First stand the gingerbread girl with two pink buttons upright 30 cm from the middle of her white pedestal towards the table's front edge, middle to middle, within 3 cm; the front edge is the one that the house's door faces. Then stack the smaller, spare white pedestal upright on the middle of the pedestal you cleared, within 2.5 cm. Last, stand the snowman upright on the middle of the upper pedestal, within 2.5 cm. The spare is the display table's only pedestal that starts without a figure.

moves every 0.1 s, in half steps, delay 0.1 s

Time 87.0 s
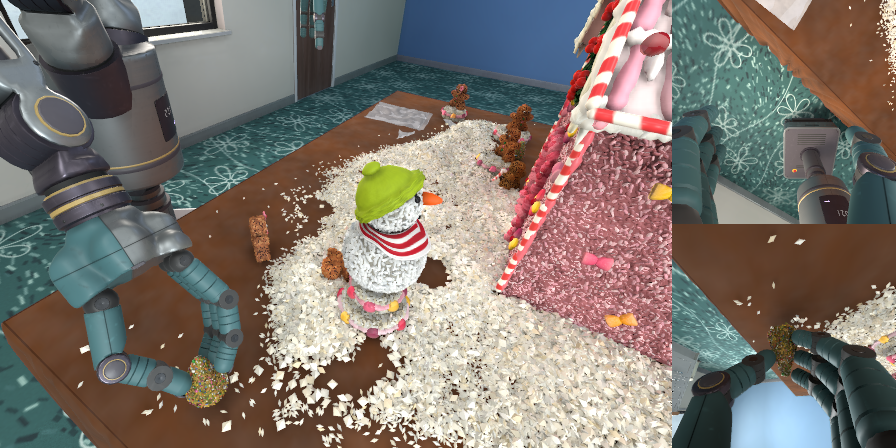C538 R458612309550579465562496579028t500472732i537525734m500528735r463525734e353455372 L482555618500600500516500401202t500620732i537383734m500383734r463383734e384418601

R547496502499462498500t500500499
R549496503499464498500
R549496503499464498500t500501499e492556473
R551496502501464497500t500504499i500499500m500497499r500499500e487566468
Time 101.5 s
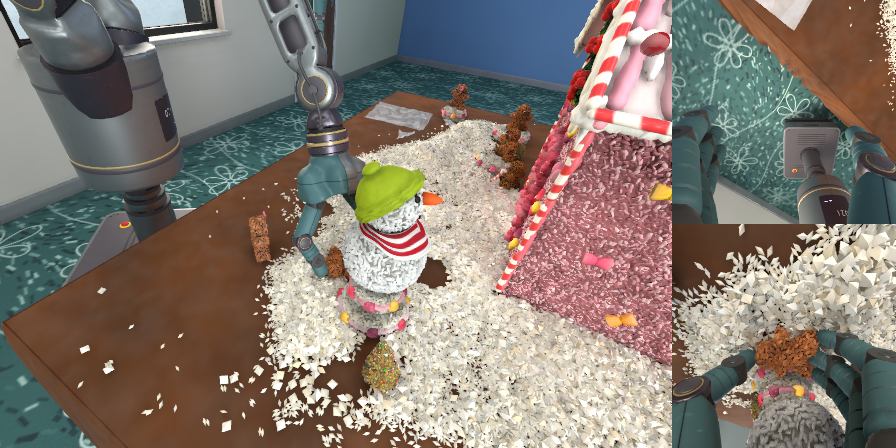C538 R511627380519594470586499551083t500440732i537562734m500552735r463559735e435457446 L482555618500600500516500401202t500620732i537383734m500383734r463383734e383417601

hold
Rt500506499i500494500m500497499r500494499
hold
hold
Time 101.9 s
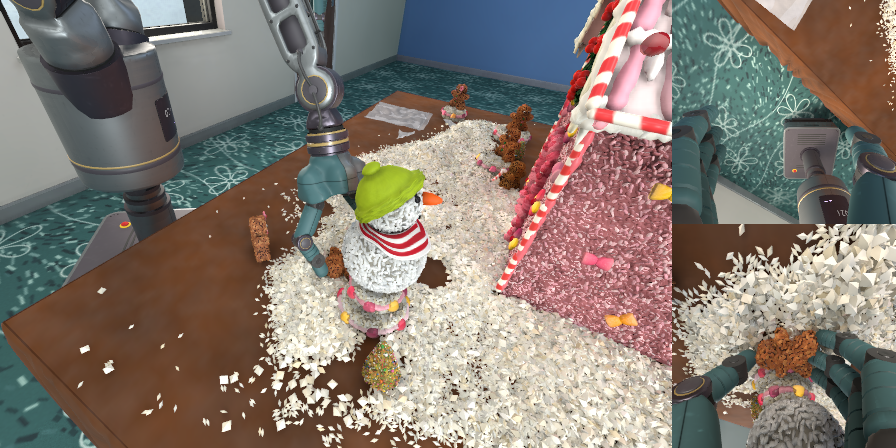C538 R511627380519594470586499551082t500441732i537562734m500551735r463559735e435457446 L482555618500600500516500401202t500620732i537383734m500383734r463383734e383417601

hold
hold
hold
hold
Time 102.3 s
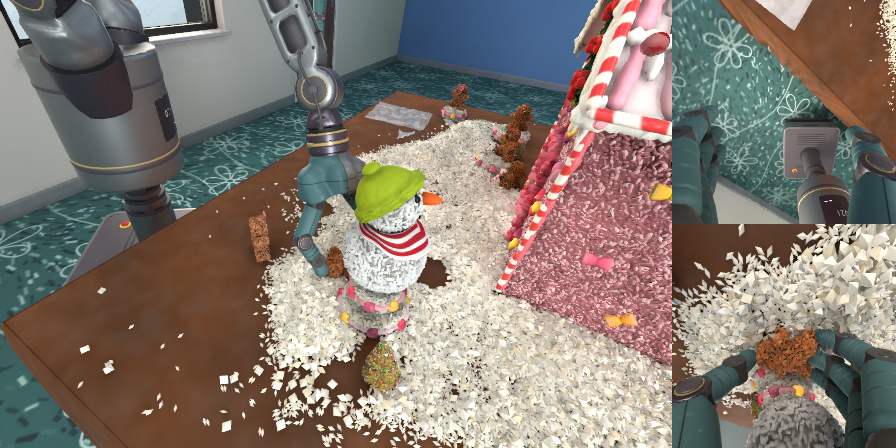C538 R511627380519594470586499551080t500442732i537561734m500550734r463558735e435457446 L482555618500600500516500401202t500620732i537383734m500383734r463383734e383417601

hold
hold
hold
hold
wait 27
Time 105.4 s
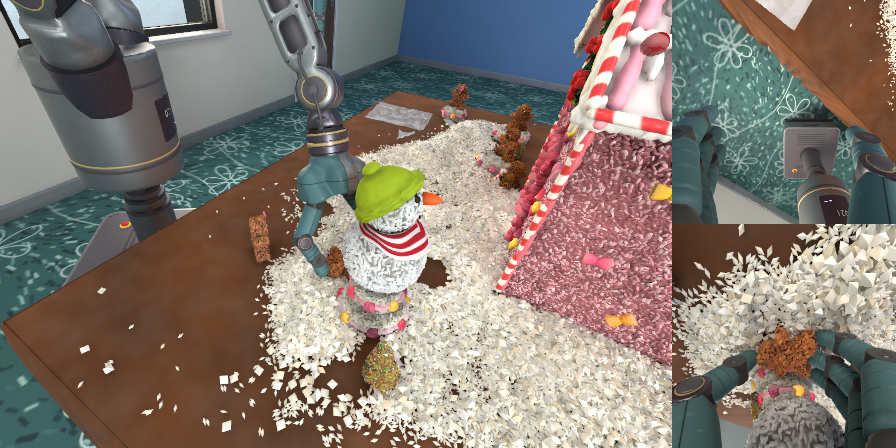C538 R511627380519594470586499551080t500442731i537560734m500550734r463557735e435457446 L482555618500600500516500401202t500620732i537383734m500383734r463383734e383417601

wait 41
R495490503
R492478507
R492460514t500506500i500495500m500497500r500495500
R484446516
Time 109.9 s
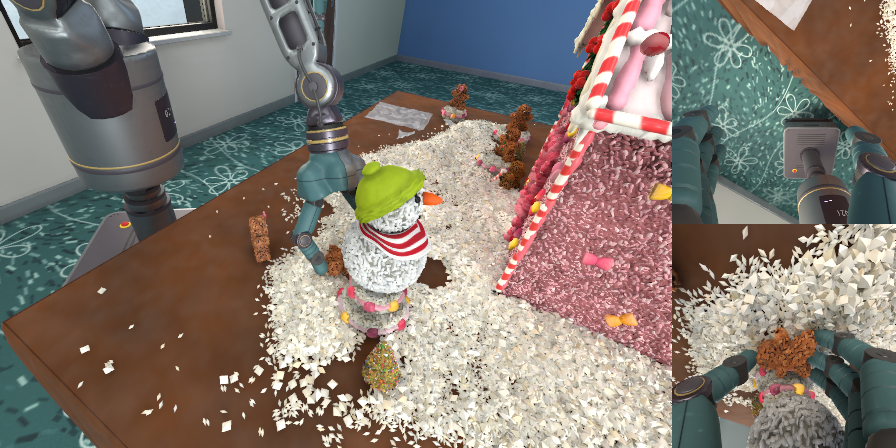C538 R510624381519593470586499551079t500442731i537559735m500550734r463557735e434454448 L482555618500600500516500401202t500620732i537383734m500383734r463383734e383417601

R462442509
R436450501501498502500
R419468485
R413486475504498503500
